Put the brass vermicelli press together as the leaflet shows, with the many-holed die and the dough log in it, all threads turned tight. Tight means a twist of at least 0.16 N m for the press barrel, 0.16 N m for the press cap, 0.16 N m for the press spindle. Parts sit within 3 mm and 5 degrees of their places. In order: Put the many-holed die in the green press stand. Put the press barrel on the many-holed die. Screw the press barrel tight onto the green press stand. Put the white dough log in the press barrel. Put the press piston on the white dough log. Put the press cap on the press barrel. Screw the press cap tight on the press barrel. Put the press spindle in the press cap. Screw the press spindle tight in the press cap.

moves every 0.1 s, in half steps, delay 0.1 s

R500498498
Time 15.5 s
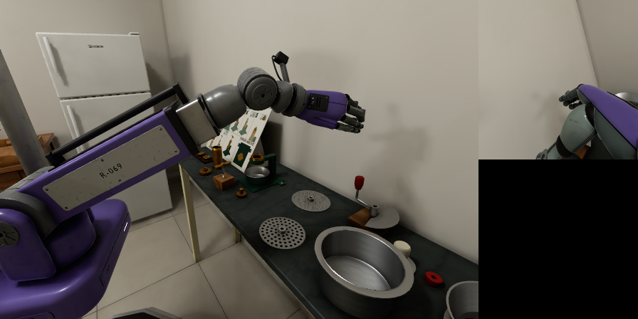C524 R558531381548548574586493449093t515490622i521603619m504605623r487605619l472601598e487523353

hold
Ri501500500r500493502l500498501
Ri502500500m501500500r500464501l501481507
Rm502500500r501441485l504457503
Ri502500500m502500500r503438464l509439482
Rr505459461l509450468
Rr503483471
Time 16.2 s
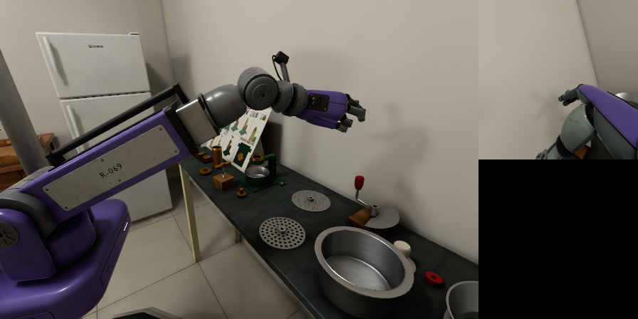C524 R558531381548548574586493449093t515490622i524603619m506605623r490541600l477549597e487523353

Rr501497489l503492483
Rr500499495l502498494
R498500498r500499497
Rl501500498e498500500
Re500498498
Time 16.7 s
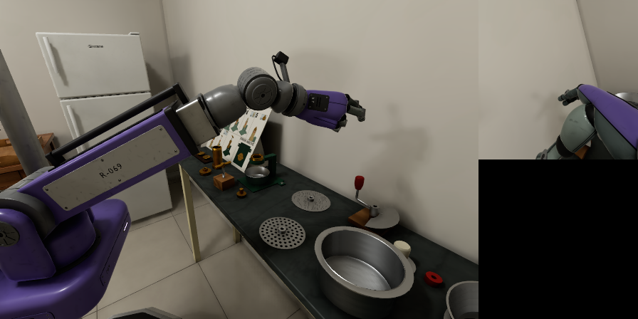C524 R558531381548547574586493449093t515490622i524603619m506605623r491531579l482533571e487523353

R500500498e498496500
Rr500500499e498496500
Re498496500
Re498492498
Re498494500
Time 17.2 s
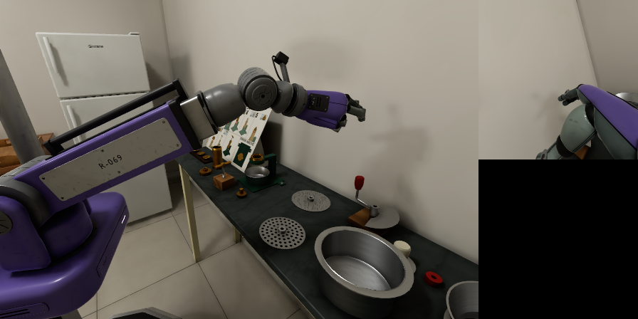C524 R558531381548547574586493449093t515490622i524603619m506605623r491531579l482533570e486521353

R498498498e496492500
Re498494500
Re498494500
R500498500
hold
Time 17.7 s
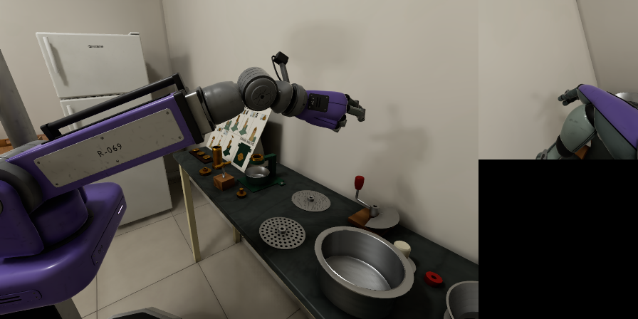C524 R558531381548547574586493449093t515490622i524603619m506605623r491531579l482533570e486520353

hold
hold
hold
R491498515492496499500t500501500m500499500
R483500534484490500500t500505500i500496501m500496500
R473502557476484498500t500508500i500493502m500492500
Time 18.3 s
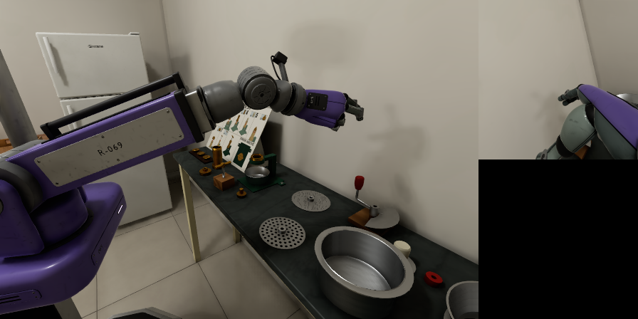C524 R557531384546552573587490452093t515492622i524603619m506604623r491531579l482533570e485519356

R467502572472480497500t500510500i500491503m500490500
R460500584472476497500t500511500i500493502m500489500
R455500591472476497500t500511500i500493502m500489500
R451502593474474497500t500511500i500492501m500488500
R447504596476474496500t500508500i500490501m500495500
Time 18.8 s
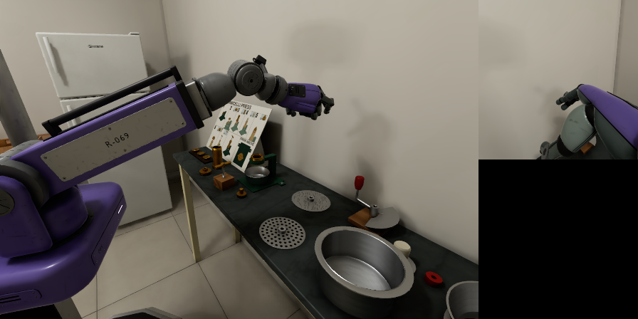C524 R546533406534568565594477475067t515507622i524591623m506588623r491531579l482533570e480516370

R445506594478474496500t500500499m500495500
R441508592478474496500t500499500
R438516588480474498500
R438522584480474500500t500501500
R436528583480474500500t500501500
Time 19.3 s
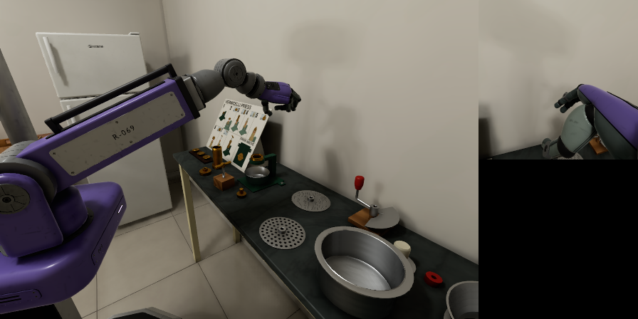C524 R530537430522580556596472501059t515509622i524583623m506583623r491531579l482533570e473516387

R433530581480474500500t500506500i499496500m500496500r500499498l501500499
R433532577482476500500t500501500i499500500m501500500r500500499l500500501
R429536575482476500500t500503500i500499500m500499500
R427538571482474500500t500499500i500502500m500502500l500500501
R424538568482474500500
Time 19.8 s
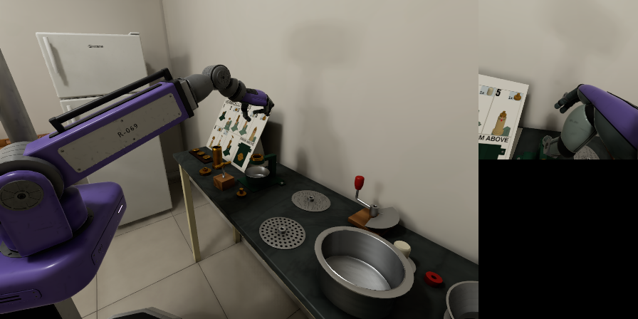C524 R512547450513589544593474527054t515513622i523582623m506582623r491531578l482532571e464519402

R422542564482474500500i500501500
R421542560482476500500
R421544556482476500500
R419546556482476498500
R424544562484476498500
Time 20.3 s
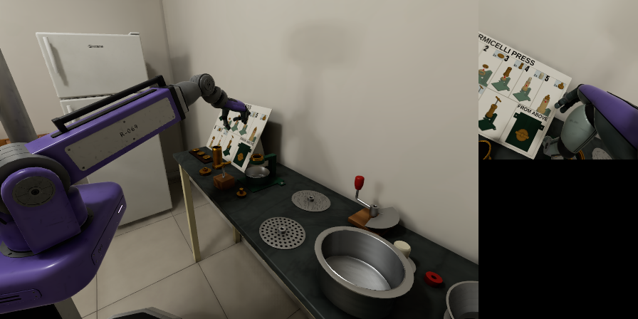C524 R491559466506595530584479550056t515512622i523583623m506583623r491531578l482532570e452524415

R428540569484476500500
R431542573482476500500
R431542575482476500500
R431542571484476498500
R430542569486478497500
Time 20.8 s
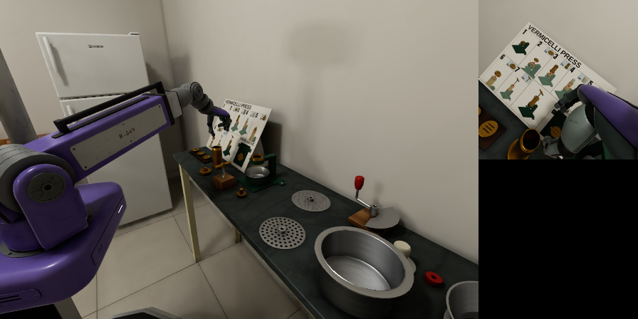C524 R473571485503599515571487570056t515512622i523583623m506583623r491531578l482532570e443530433

R428544567486478499500
R428544567488480501500
R426544567490482503500
R428542565492484503500
R431540559492484503500
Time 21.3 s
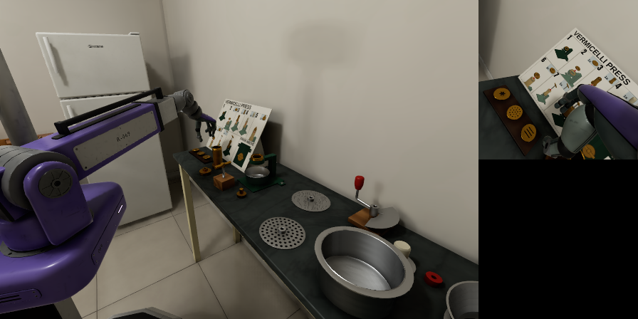C524 R451584504502600503556496582056t515512622i523583623m506583623r491531578l482532570e432537452

R439536552494486503500
R452532541496490502500
R466522527498494502500
R481510514
R494502503500498502500
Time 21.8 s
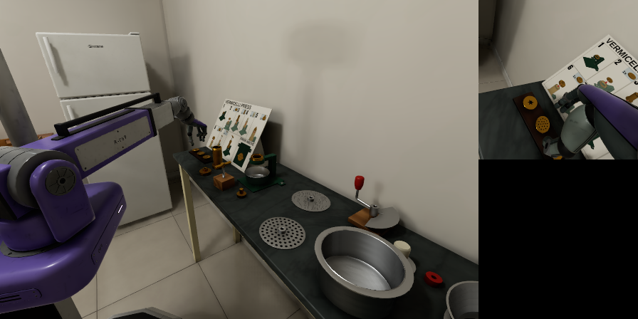C524 R442591513500600500551500586056t515512622i523583623m506583623r491531578l482532570e425542462

hold
R502498498
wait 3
R502496496
hold
hold
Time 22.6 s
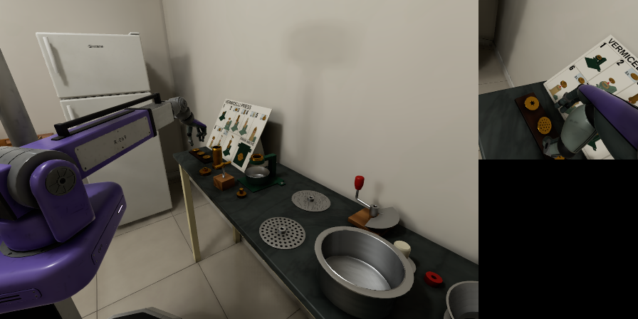C524 R442590512500600500550500586056t515512622i523583623m506583623r491531578l482532570e425541462

hold
R507510505
R511524509
R513536511
R511542507500500498500
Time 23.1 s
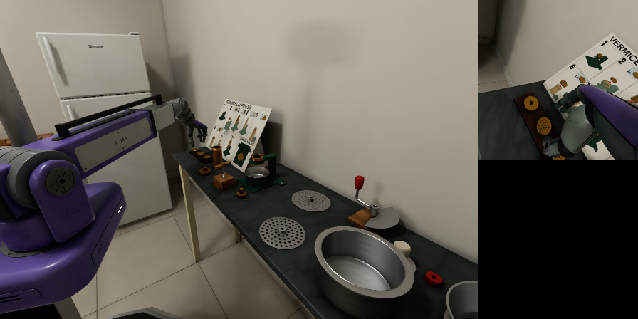C524 R444595514500600500550500586056t515512622i523583623m506583623r491531578l482532570e427545463

R506548503
R502546502
R502540500
R500530498
R500516498
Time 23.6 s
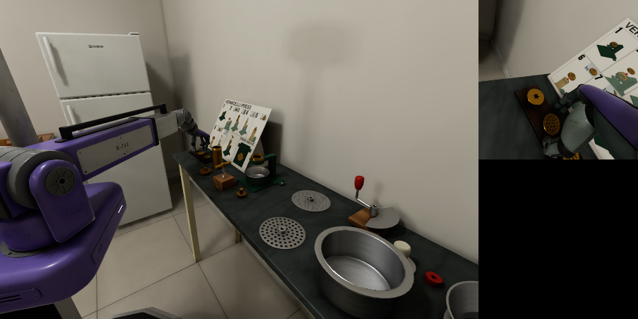C524 R445606515500600500550500586056t515512622i523583623m506583623r491531578l482532570e428555464

R500504498
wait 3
Rt500503500i500498500m500496500
Rt500505500i500496500
hold
Rt500501500i500501500
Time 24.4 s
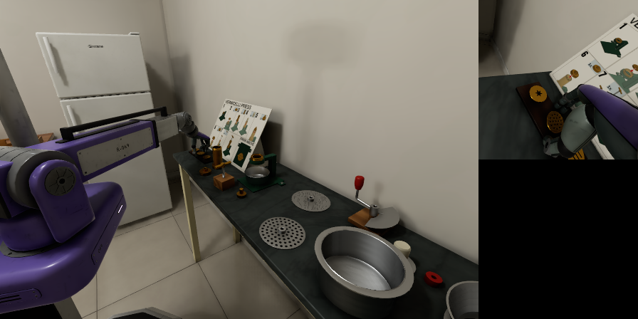C524 R445607515501600500550500586050t515515622i523580623m506580623r491531578l482532570e427555464

Rt500505499i500499500m500497499r500499498l501500499
Rt500499500m501500500r500500499l501500500
Rt499500500i500499500m500499500
Rt500505499i500497499m500497499r500500498l501500499
Rt500501500i500499500m500497500r500500501l500500501
Rt500504500i500496500m500495500
Rt500502501i500495501r500500501
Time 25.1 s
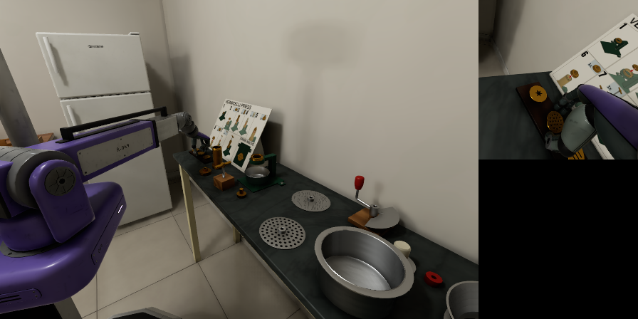C524 R445607515501600500550500586042t515520621i523578623m506575622r492531578l482532570e427555464

Ri500495500m500496500
Rt500503500i500494500m500495500
Rt500501500m500499500
Rt500506498i500494499m500498499r500500498l501500499
Rt501513497i500492499m500496498r500499496l501499497
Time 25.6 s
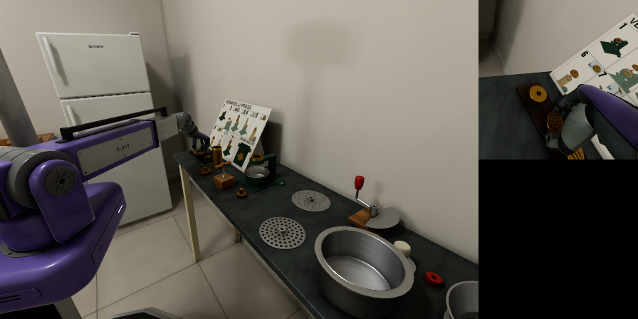C524 R445607515501600500550500586036t515521622i524571623m506572623r492531579l482532571e427555464

Rt501516496i499491499m500493498l502499496
Rt501510498i499494499m500496499r500499496l502499496
Rr500499496l502500496
Rr500499496l501499496
Rr500499496l501499496
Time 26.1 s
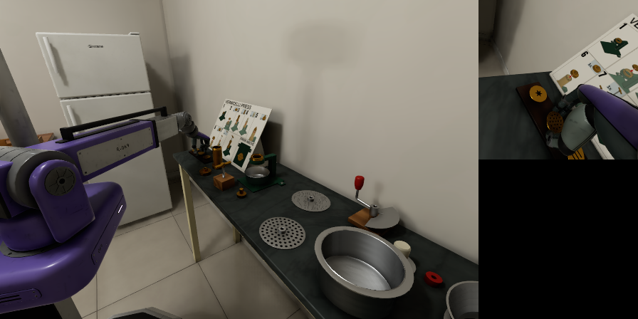C524 R445607515501600500550500586034t515522622i524570623m506571622r492530572l483530563e427555464

Rr500499496l501499496
Rr500499496l501500497
Rr500499496
R500490498r500499496l500501498e500492502
R500478498e500480502
R500466498r500500496l500501498e500468504
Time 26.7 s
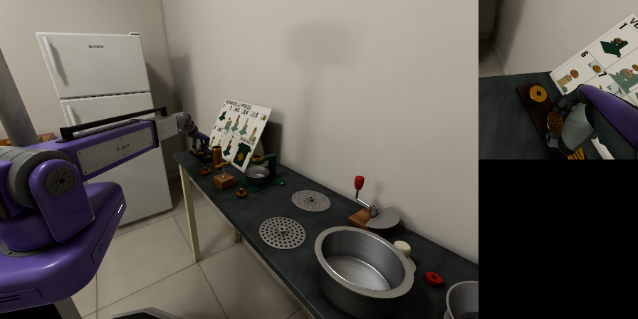C524 R445605515500600500550500586034t515522622i524570623m506571622r492528567l483530558e427553464

R500454498e500458504
R500448498e500452504
R500446498r500500497e500450504
R502450500e500454504
R502458500e500462504
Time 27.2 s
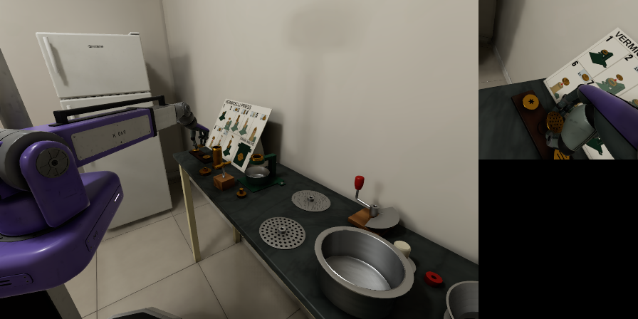C524 R445593515501600500550500586034t515522622i524570623m506571622r492528564l483531556e427541464

R500466498e500468504
R500468498e500468502
R500458498e500460502
R500452498e500456502
R500458498e500460502
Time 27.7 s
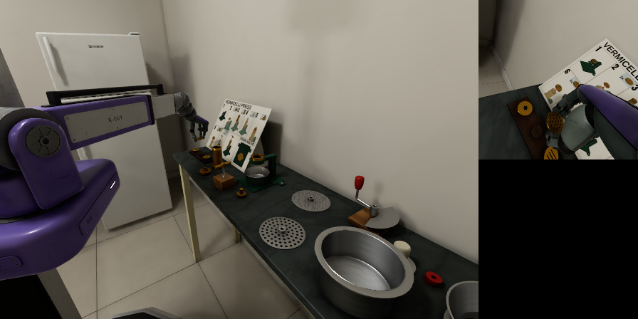C524 R445584515501600500550500586034t515522622i524570623m506571622r492528564l483531556e427531464

R500460498e500462504
R500456498e500458504
R500456498e502458504
R500468498e500468504
R502480498t502510498
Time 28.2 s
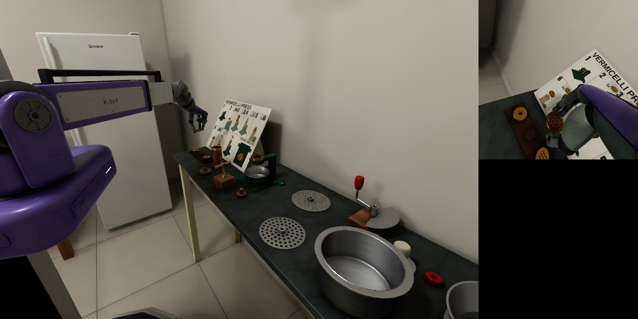C524 R445573515500600500550500586034t515522622i524570623m506571622r492528564l483531556e427521464

hold
hold
hold
hold
R511490487500498500500
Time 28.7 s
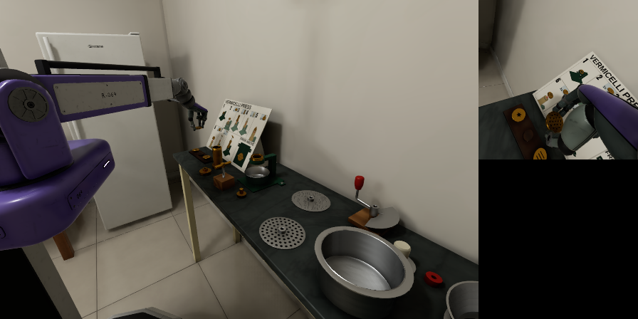C524 R445572515501600500550500586034t516522622i524570623m506571622r492528564l483531556e428520464

R524484474500496500500
R544482454500496500500
R558486438500496500500
R569490427500494500500
R577492422500494500500t501512497i499493499
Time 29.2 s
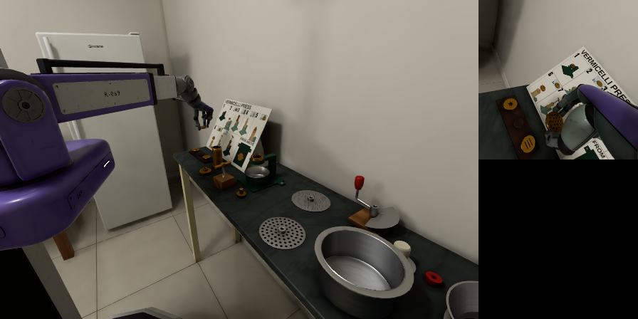C524 R457569503501600500547500588034t516522622i524570623m506571622r492528564l483531556e438518452

R581494420500496500500t501513497i499492499m500495499
R580496416500496500500t501515496i499491498m500494498
R580498416498494500500
R580498418498494500500t501516496i499489498m499493498
R580498418500496500500
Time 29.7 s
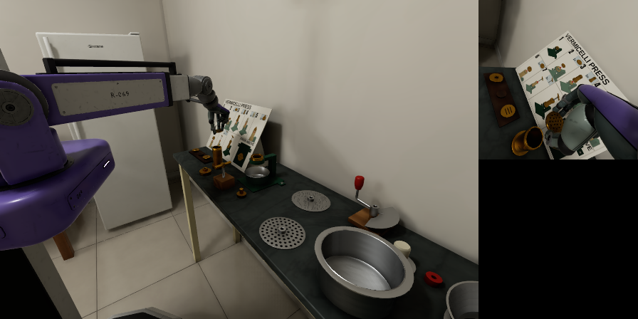C524 R477569482500600500542500591033t516522622i524570623m506570622r492528564l483531556e455517434

R578500416500496500500
R578502416498496500500
R580502418498496500500
R580504418500494500500
R576504418500494498500
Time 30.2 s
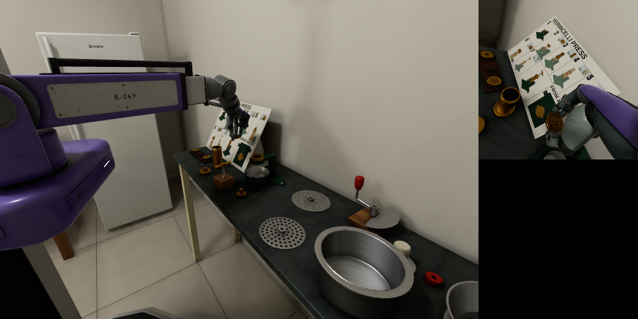C524 R500570458499600500538500593033t516522622i524570623m506570622r492528564l483531556e473518415

R573506425500496498500
R566506431498496500500
R551508447498496500500
R536510460500496500500
R518506478
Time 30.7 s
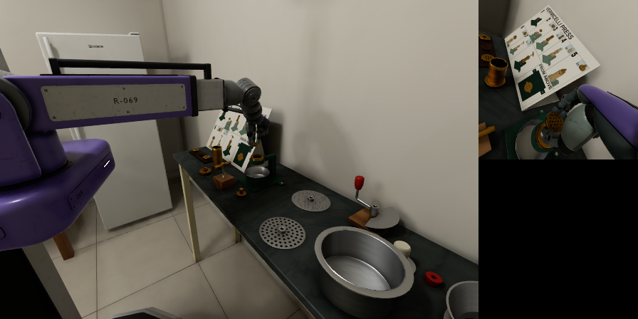C524 R514572445500600500534500594033t516522622i524570623m506570622r492528564l483531556e487520403

Rt501512497i499493499m501496499
hold
hold
hold
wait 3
R500504496
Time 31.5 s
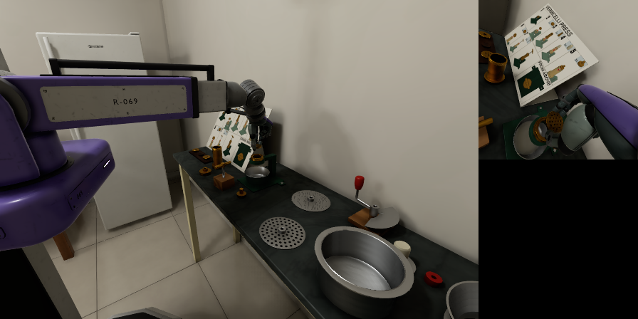C524 R514573444500600500534500594033t516522622i524570623m507571623r492528564l483531556e488521402

R502510496
R502516496500498498500
R502518496
R500520496
R500520496
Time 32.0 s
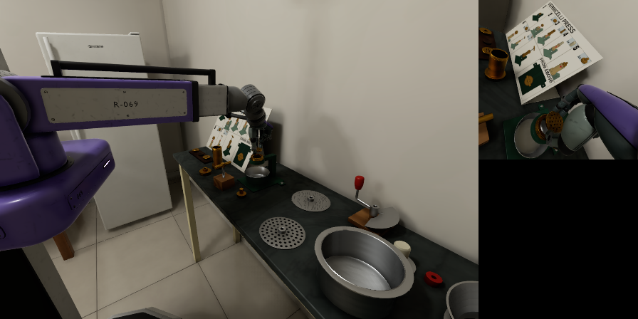C524 R515577444500600500533500594033t516522622i524570623m507571623r492528564l483531556e488524402

R500518498
R500512498
R500506498
hold
hold
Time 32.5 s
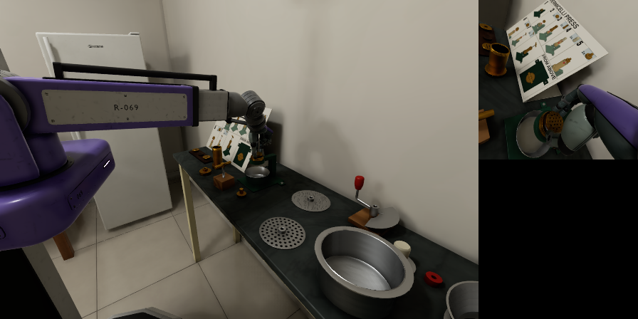C524 R515581444500600500533500594033t516522622i524570623m507571623r492528564l483531556e488527402

hold
Rt500506499i499496500m500498500r500500499
Rt499500500i500499500m500501500r500500501
Rt500499500i500501500r499500500
Rr500500499
Rt501499500i500501500m500501500r500500499
Rt500498500i500503500m500502500r500500502l500500502
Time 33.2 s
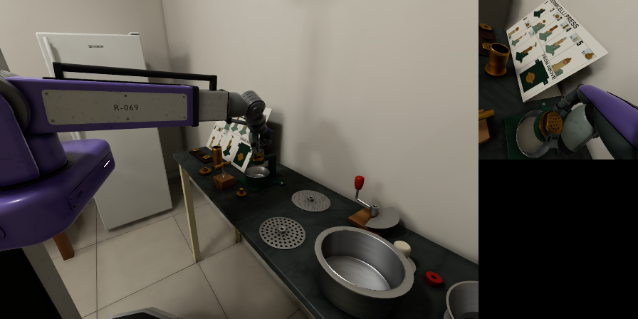C524 R515580444500600500533500594036t515521622i524571623m507572623r492528565l483531557e488527402

Rt500495500i500507500m500506500r499501506
Ri500507500m500506500l499500509
Rr499502509l500499508
Rr500501504
Rr500501503l500501506
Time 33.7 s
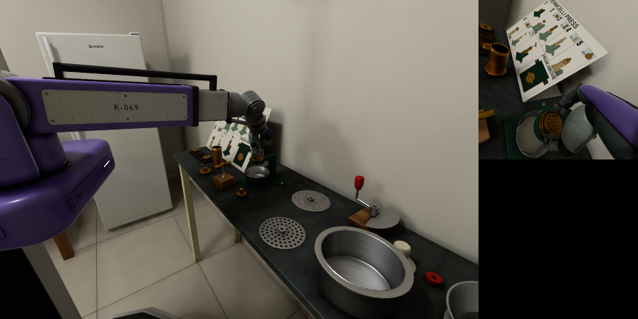C524 R515580444500600500533500594047t515516622i524579623m507578623r491530574l483530565e488527402

R498488498500496500500t500496500i500504499m499504500r500501503
R494472501500490500500t500493500i500507499m499508500l500502504
R481462514502482500500t500493500i500508500m500508500r500501502
R461462532502476500500l500501502
R442470548500470500500
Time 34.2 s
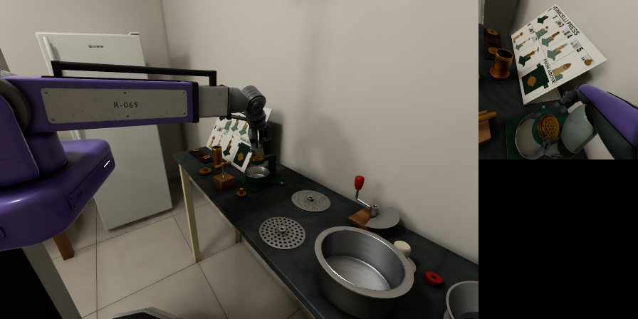C524 R512575446501600501524499597061t515510622i524586623m506586623r491531578l482532569e487522404

R428480561500468500500
R418492568500468502500
R414500571500468502500
R415504573500468502500
R415508573502468502500
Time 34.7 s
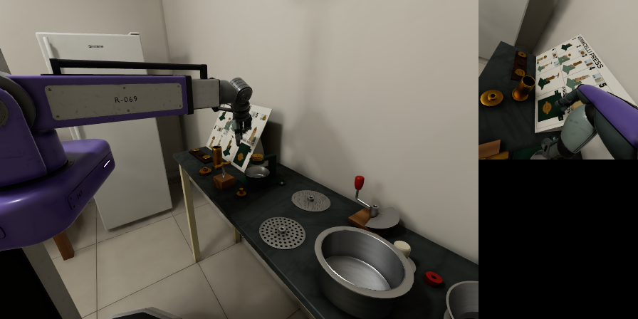C524 R493572463501600500496500600064t515509622i524587623m507587623r492531578l482532570e478520420

R418512568502468502500
R424516564502468502500
R439518552500468502500
R454520539500468502500
R472514523502476502500
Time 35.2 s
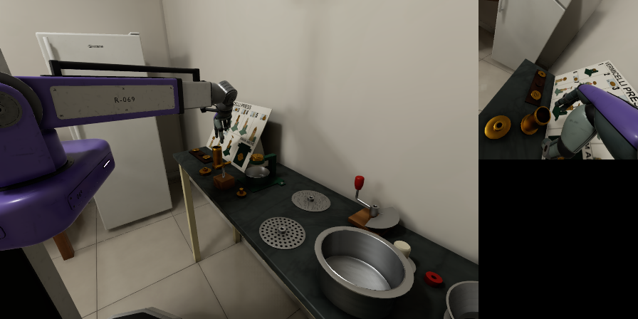C524 R473577480500600500465500594064t515509622i524587623m507587623r492531578l482532570e471524436

hold
R498500498500498500500
hold
hold
R498512500
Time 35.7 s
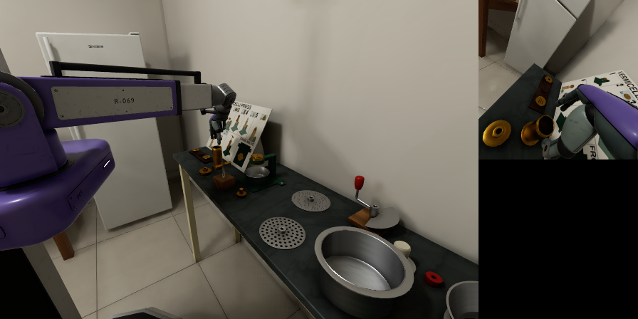C524 R471578481500600500460500592064t515509622i524587623m507587623r492531578l482532570e471525437

R498528498
R500540498
R500542498t500502500i500502500m500498500
R500542498t500505500i500498500m500495500
R500534498
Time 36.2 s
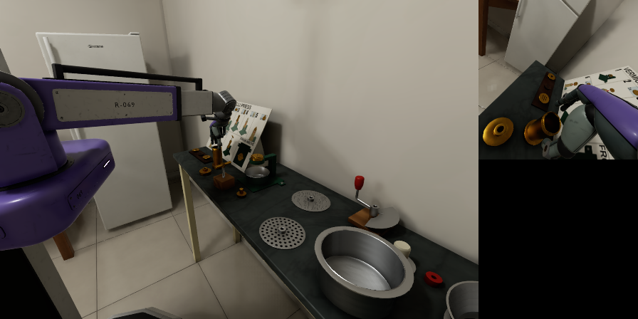C524 R471587482500600500460500592063t515509622i524588623m507586623r492531578l482532570e471534438

R500518498i499497500
Ri500496500
hold
Rt500504500i500494500m500496500
Rt500507500i500492500m500493500
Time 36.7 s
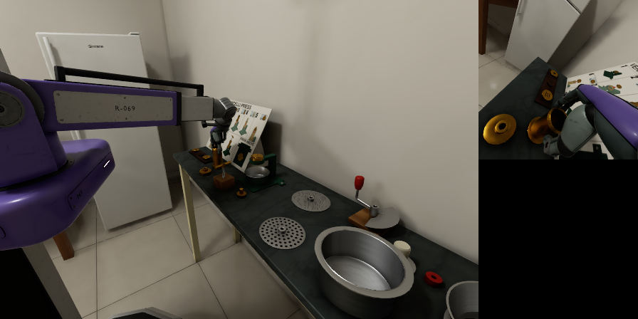C524 R471590482500600500460500592053t515514622i524582623m507581623r492531578l482532570e471536438

Rt500509500i500490500m500490500
Rt499508500i500490500m500490500
Ri500495500m500495500
Rt500501499i499495499m500497499
Rt502517495i498489498m499491497r500499496l501500498
Rt503530489i498482496m499484494l501499496
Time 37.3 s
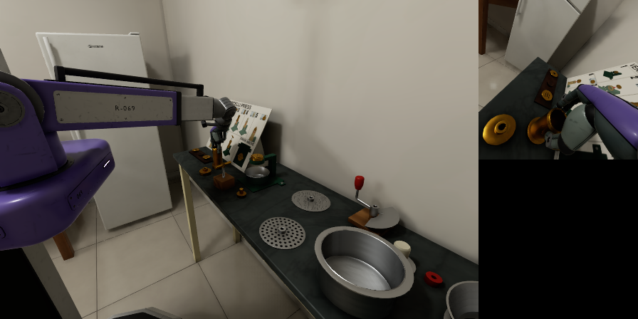C524 R471590482500600500460500592037t515521622i524573623m506573623r492531576l482532568e471536438

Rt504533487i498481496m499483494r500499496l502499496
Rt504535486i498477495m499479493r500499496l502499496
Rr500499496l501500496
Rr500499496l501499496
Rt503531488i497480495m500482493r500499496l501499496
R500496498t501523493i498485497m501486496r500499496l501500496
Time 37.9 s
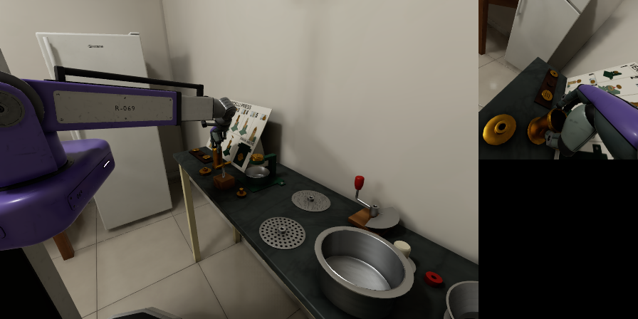C524 R471590482500600500460500592036t516521622i524572623m505572623r492529571l484530561e471536438

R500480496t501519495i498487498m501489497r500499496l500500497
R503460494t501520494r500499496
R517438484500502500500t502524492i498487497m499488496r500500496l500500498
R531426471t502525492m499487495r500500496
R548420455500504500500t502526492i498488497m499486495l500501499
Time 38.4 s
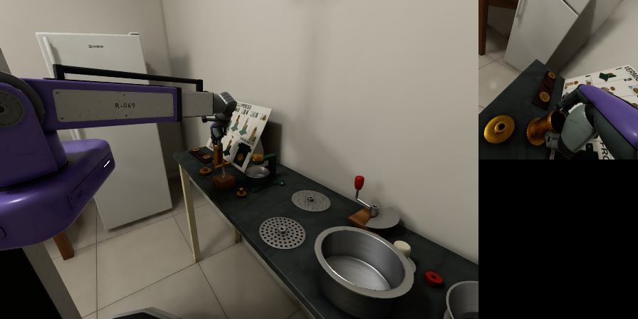C524 R475580479500600500461500592035t516521622i524568623m506572623r492529566l483530557e473527435

R561422444500504500500t503531489i498487497m500482493r500500497
R566428439500504500500t503534487i498486497m500479492
R570434437500504500500m500478491
R574438435500504500500i498488497m499476491
R574442435500504500500t501528490i499490498m499478492
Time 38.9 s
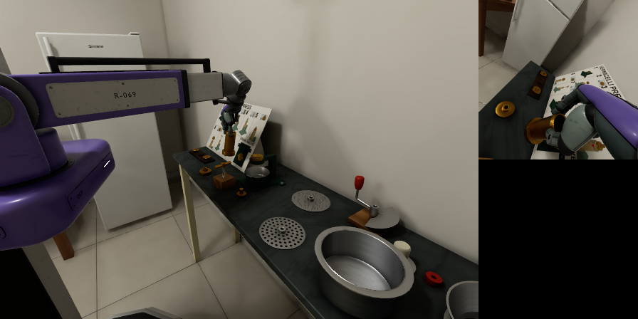C524 R490564465500600501464499593030t516524621i523564622m506573623r492529564l483531556e486512422

R576446432500504500500t501524492i499492498m499481494
R576454432498504498500t500520494i499495499m500484495
R572464435498504498500t499515496i499498500m501486496
R563478444500504500500t498511497i500499500m501488496
R546498457500504500500t498508498i500501500m500490497
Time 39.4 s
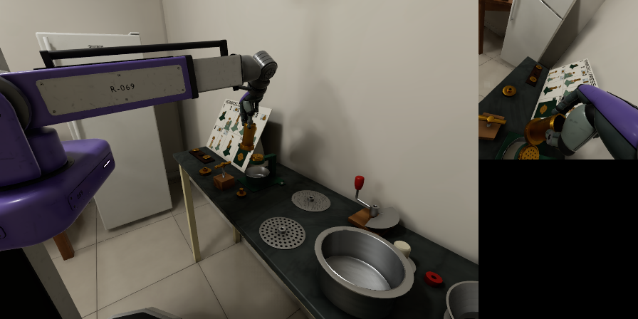C524 R509553448500600500468500595031t516522622i523564623m506573624r492529564l483531556e502504408

R530512473500504500500t499507498
R513512485l501500501
Rt500512497i499495499m500489496
Rt501519495i499491498m500486495
Rt502522494i499490498m500484495
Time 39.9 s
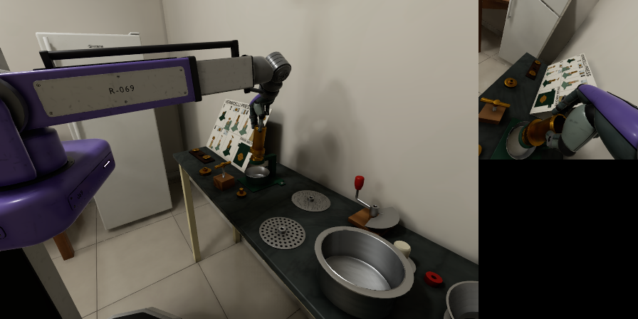C524 R515555444499600501470499595032t515521622i523564623m506572624r492529564l483531556e505506405

Rt502523493i499492498
R494496499499500494500m499484494
R488496497501500486500t502521494m499484494
R482496496502500482500t502519495i499494499m499485495
R479496494504500480500t501518495i499495499m500486495
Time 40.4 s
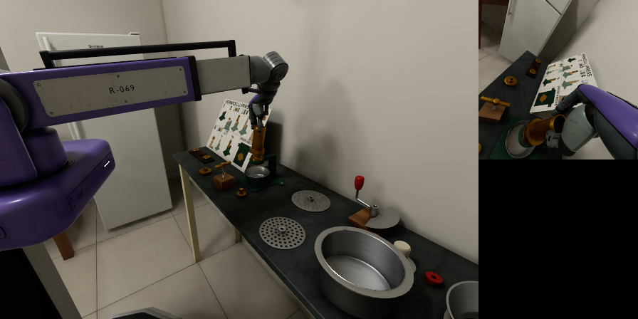C524 R514555444505600501470501595030t515521622i523562622m506571623r492529564l483531556e500506404

R483496494502500484500t501517496i500496499m500487496
R492498497t500515496m500488496
R498498498t500514497i500497499
Rt500513497i499498499m499489496
hold
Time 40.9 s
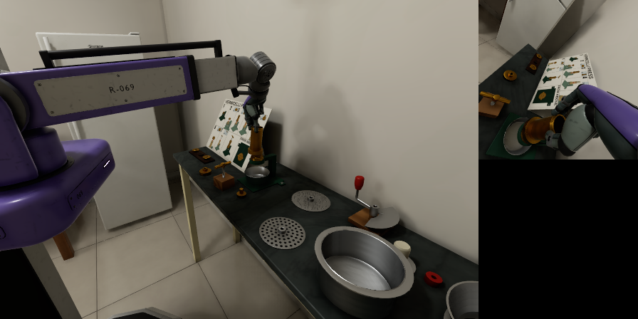C524 R512555443514599502470503595031t515521622i524563622m507571624r492529564l483531556e495506403

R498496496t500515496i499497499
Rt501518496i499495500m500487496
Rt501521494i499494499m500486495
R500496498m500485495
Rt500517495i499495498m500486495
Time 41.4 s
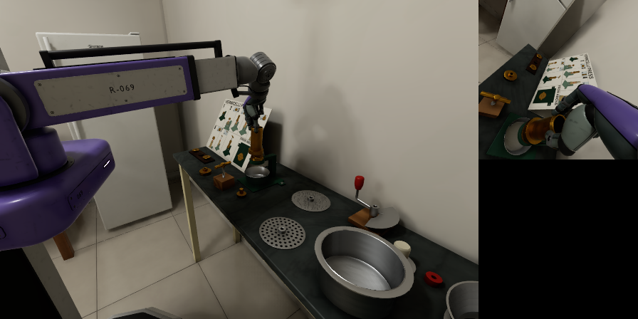C524 R512556443514599502470503595030t515522622i523563623m506571624r492529564l483531556e495506403

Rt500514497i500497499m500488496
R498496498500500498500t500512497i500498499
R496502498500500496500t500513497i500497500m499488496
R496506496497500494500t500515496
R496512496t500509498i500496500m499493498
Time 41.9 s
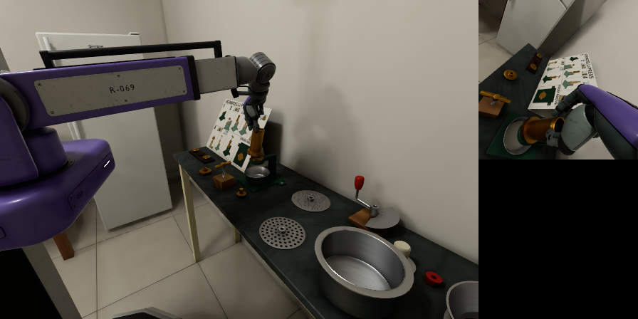C524 R511556443516599501470503595017t516530620i523561622m506563621r492529564l483531556e494507404

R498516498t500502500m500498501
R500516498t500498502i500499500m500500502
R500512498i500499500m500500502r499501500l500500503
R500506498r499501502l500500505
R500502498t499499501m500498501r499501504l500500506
